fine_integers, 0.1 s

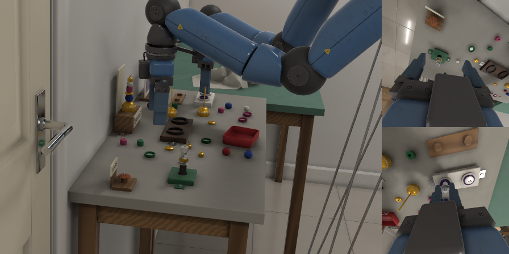R 334 -621 57, 0 0 -100, -27 -96 0, 21. L 548 -54 155, 0 0 -100, 0 -100 0, 94. Base. Camera 708 1283 581, -17 -93 -32, -99 15 7
33434,-62055,5738,31123,-4222,-6,2117,54775,-5408,15482,-31413,0,10,9400,0,0,0

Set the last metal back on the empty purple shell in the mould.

33472,-61970,5301,31125,-4219,16,1554,54748,-5401,15489,-31415,0,2,9400,11,-12,-3
